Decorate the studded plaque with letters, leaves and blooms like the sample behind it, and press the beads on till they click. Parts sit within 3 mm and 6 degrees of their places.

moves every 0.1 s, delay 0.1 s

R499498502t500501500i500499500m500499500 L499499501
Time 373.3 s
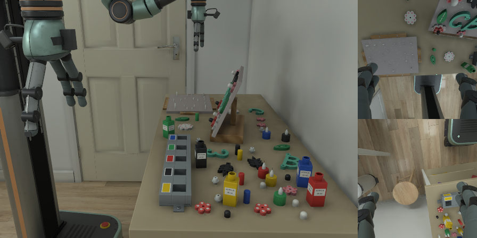C519 R449540373500600500515500599126t500425646i512574647m488574647e375473403 L519534563500600500486500401126t500575645i512426647m488426647e445501577

R499498504t500509500i500491500m500491500
R499498508t500512500i500488500m500488500
R499496517500499500500t500511500i500489500m500489500
R500493526500497500500t500507500i500499500m500499500
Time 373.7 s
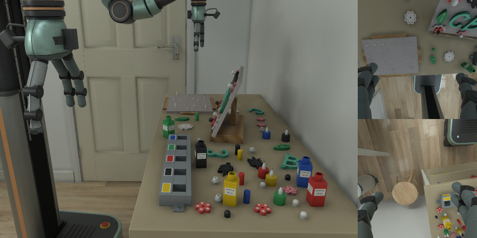C519 R449540375500600500514500599112t500435646i512564647m488564647e375473403 L519534563500600500486500401126t500575645i512426647m488426647e445501577

R501491537500495500500t500509502i500492501m500492501
R500490545500493499500t500497500i500497500m500497500
R499490546500493499500t500499499i500497499m500497499
R499491540500493500500t500500498i500500499m500500499
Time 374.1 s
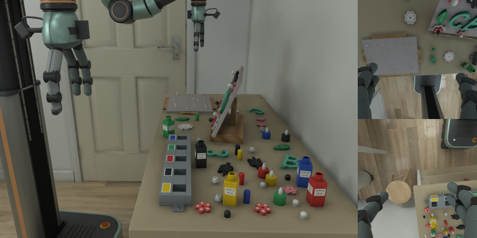C519 R450537392500600500506500600103t500438647i512558647m488558647e371468401 L519534563500600500486500401126t500575645i512426647m488426647e445501577

R499493531500494500500t500515501i500490501m500490501
R499495519500496500500t500533499i500475500m500475500
R498497510t500498500i500501500m500501500
R498498504501499500500i500509499m500509499
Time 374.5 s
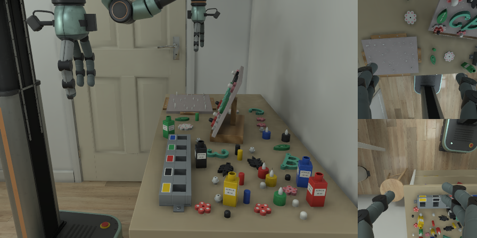C519 R450535401500600499500501600069t500459647i512544648m488544648e370468401 L519534563500600500486500401126t500575645i512426647m488426647e445501577

hold
R498498501
Rt500498499
hold
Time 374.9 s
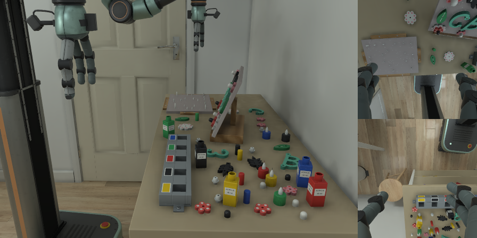C519 R450535401500600500499500600100t500441646i512558647m488558647e370468401 L519534563500600500486500401126t500575645i512426647m488426647e445501577

hold
R498498502
R497497502
hold
hold
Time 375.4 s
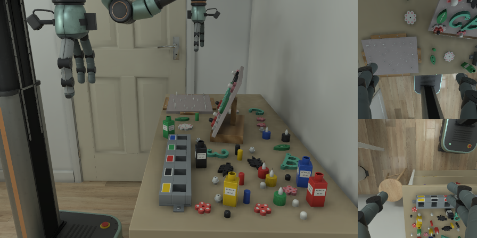C519 R450534402500600500499500600100t500441645i512558647m488558647e370467401 L519534563500600500486500401126t500575645i512426647m488426647e445501577

hold
B501499502
B503497510
B506494524
R500499501 B510490539
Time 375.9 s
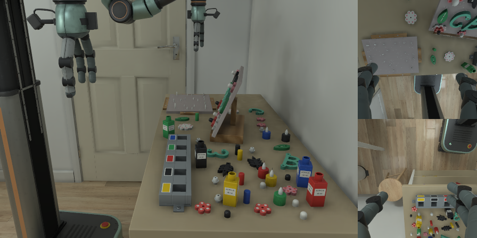C519 R451534402500600500498500600100t500441645i512558647m488558647e372467400 L519534564500600500487500401126t500575645i512426647m488426647e445501577

B515487551
B518485562
B521483571
B522482575
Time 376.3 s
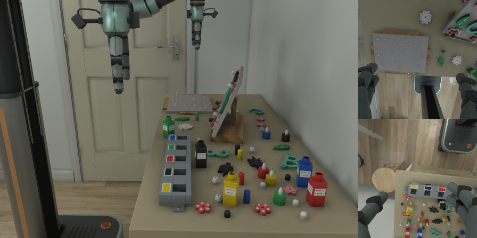C519 R478534411500600500482500598100t500441645i512558647m488558647e405468396 L519534582500600500503500400126t500575645i512426647m488426647e443501583

B522481578
B521482576
B520482572
B519484566
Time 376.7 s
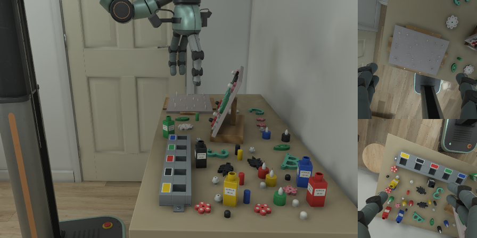C519 R508535427500600500463500593100t500441645i512558647m488558647e434467397 L515534602499600500522500403126t500575645i512426647m488426647e440501588

B517486559
B513489546
B509492533
B505495518
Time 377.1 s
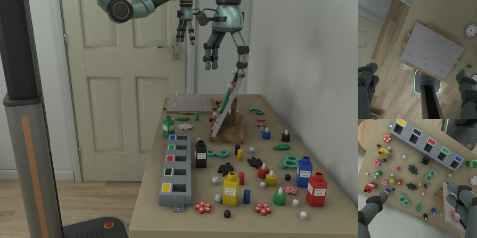C519 R531535445500600500448500585100t500441645i512558647m488558647e463467403 L508534619499600500538500408126t500575645i512426647m488426647e437501593

hold
hold
hold
hold
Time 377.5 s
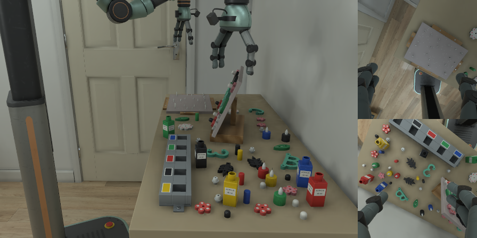C519 R535534449500600500445500584100t500441645i512558647m488558647e469466405 L506534622500600500541500409126t500575645i512426647m488426647e436501594

hold
hold
hold
hold
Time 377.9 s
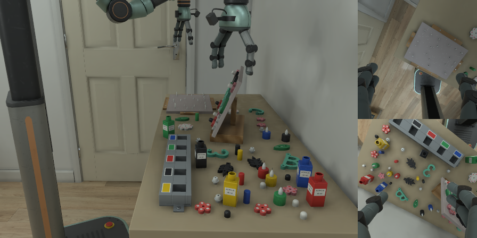C519 R535534449500600500445500584100t500441645i512558647m488558647e468467405 L506534622499600500541500409126t500575645i512426647m488426647e437501594

hold
R494497504500498500500
R491496509500496500500
R485494517500494500500
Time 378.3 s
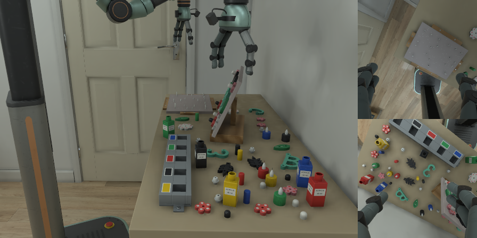C519 R534534450500600500444500583100t500441645i512558647m488558647e468467405 L506534622500600500541500409126t500575645i512426647m488426647e436501594

R479491526500493500500
R470488535500491500500
R466487539500491500500
R466488537500491499500
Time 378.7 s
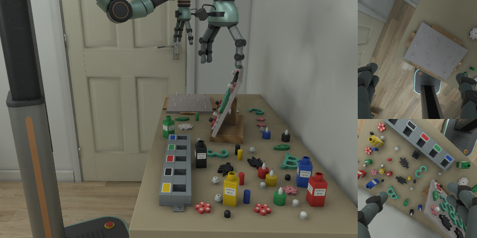C519 R527531459500600500436500577100t500441645i512558647m488558647e468469406 L506534622499600500541500409126t500575645i512426647m488426647e437501594

R472490530500493500500
R480493520500496500500
R487495513
R494497505
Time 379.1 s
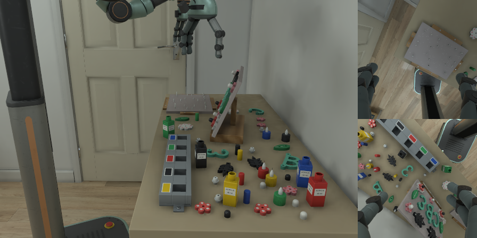C519 R516528472500600500429500570100t500441645i512558647m488558647e465482412 L506534622500600500541500409126t500575645i512426647m488426647e437501594

R497498502
hold
hold
hold
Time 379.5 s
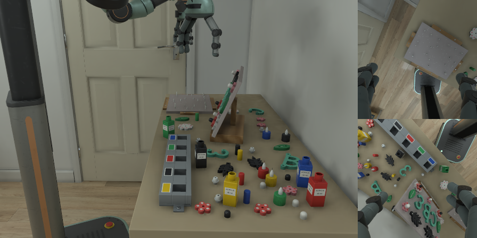C519 R515527474500600500429500570100t500441645i512558647m488558647e465485413 L506534622500600500541500409126t500575645i512426647m488426647e437501594

Rt500497500i500503500m500503500
Rt500492501i500508501m500508501
Rt500488501i500513500m500513500
Rt500488500i500513500m500513500
Rt500491499i500508499m500508499
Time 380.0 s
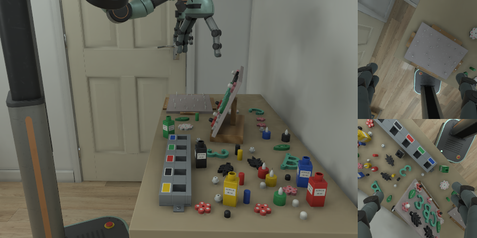C519 R515527474500600500429500570120t500431646i512568647m488568647e465485413 L506534622500600500541500409126t500575645i512426647m488426647e437501594

hold
hold
hold
R500503498t500505500i500496500m500496500
R503510494t500513500i500488500m500488500
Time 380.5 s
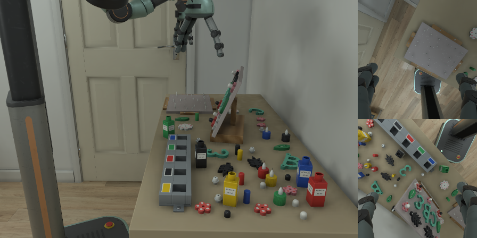C519 R515527474500600500429500570126t500424645i512574646m488574646e465485413 L506534622500600500541500409126t500575645i512426647m488426647e437501594

R507520489500501500500i500488500m500488500
R512528485t500510500i500489500m500489500
R516539480500501500500t500507500i500489500m500489500
R520547475500501500500t500506500i500489500m500489500
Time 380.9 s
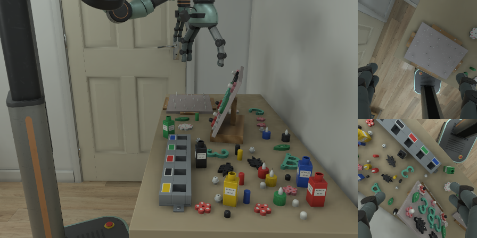C519 R518535470500600500429500571107t500437645i512561647m488561647e463485413 L506534622500600500541500409126t500575645i512426647m488426647e437501594

R520551472500502500500t500505500i500489500m500489500
R519553471t500506500i500489498m500489498
R517554471499502499500t500507500i500488494m500488494
R516554471t500508500i500488489m500488489
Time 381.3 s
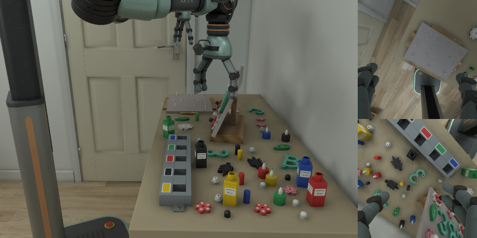C519 R527559457499600501431499572084t500445646i512546646m488546646e458495419 L506534622500600500541500409126t500575645i512426647m488426647e437501594

R514553471500502499500t500509499i500487486m500487486
R511549472t500509495i500496493m500496493
R507540477499502499500t500509492i500497494m500497494
R504533484t500509489i500498497m500498497
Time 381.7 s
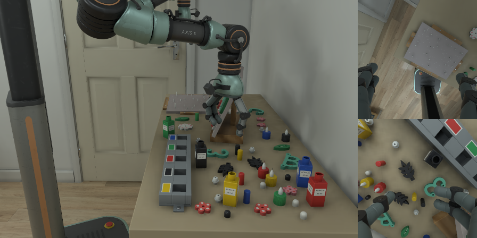C519 R533578446499600501432499574061t500455644i512532633m488532633e459500425 L506534622500600500541500409126t500575645i512426647m488426647e437501594

R502529492t500510489i500501500m500501500
R499527497t500506498i500498499m500498499
R498520500t500498502i500499499m500499499
R499513501t500500499
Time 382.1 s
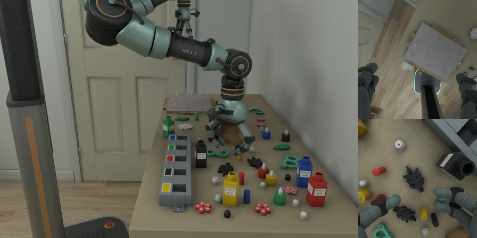C519 R534592442499600500433499575049t500467633i512532632m488532632e461504432 L506534622500600500541500409126t500575645i512426647m488426647e437501594

R499506501
Rt500504496i500498499m500498499
Rt500501498i500499500m500499500
Rt500502499i500498500m500498500
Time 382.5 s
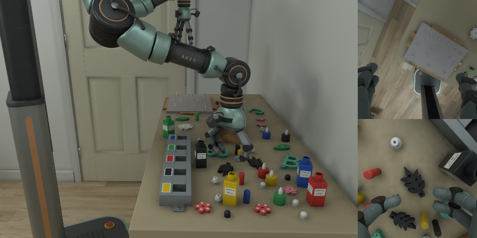C519 R534596442499600500433500575046t500467632i512530630m488530630e461506434 L506534622500600500541500409126t500575645i512426647m488426647e437501594

R499499500t500501498i500501500m500501500
hold
R499501500
R500504500
R500509500500500499500i500500501m500500501
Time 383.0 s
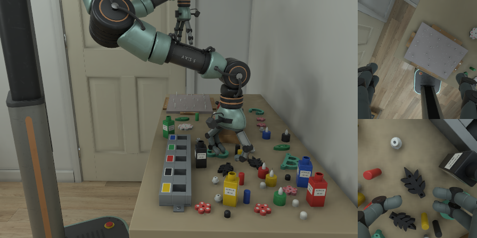C519 R534597442499600500433500575045t500468629i512530630m488530630e461506434 L506534622500600500541500409126t500575645i512426647m488426647e437501594

R500512500
R499514501
R499513501
R499511501
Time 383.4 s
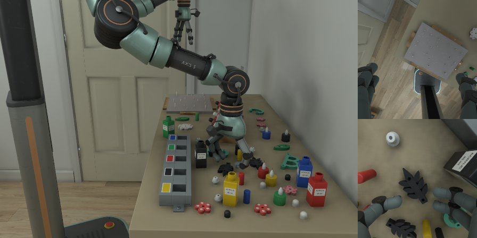C519 R534602442500600500433500575045t500469629i512530631m488530631e463507438 L506534622500600500541500409126t500575645i512426647m488426647e437501594

R499508500
R499504500
hold
R498500500
